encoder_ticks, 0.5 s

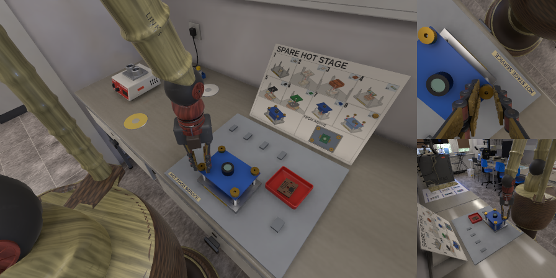R joints -68 0 44 117 0 19 139, 168 338 110, 0 0 -100, -95 -31 0, 23. Torso joints 256. Base. Camera 335 0 615, -25 64 -73, 96 25 -10
1278,2044,2549,3377,2053,2268,3632,23,256,0,0,2048

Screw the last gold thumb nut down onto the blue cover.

1277,2044,2548,3378,2049,2268,3772,19,256,0,0,2048
